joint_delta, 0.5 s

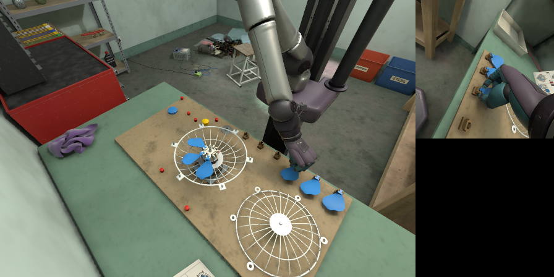R joints 27 42 55 131 9 8 -81, 326 220 43, 0 0 -100, 6 100 0, 2, tips 14 33 124, 17 54 125, 7 44 63, -10 41 57, -22 41 52. Torso joints 667. Base. Camera 795 263 626, -45 -48 -76, -70 71 -3

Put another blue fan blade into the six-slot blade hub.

R474469485495508518518498t504530486i506472484m500501500r499501499l500500500 B500500500
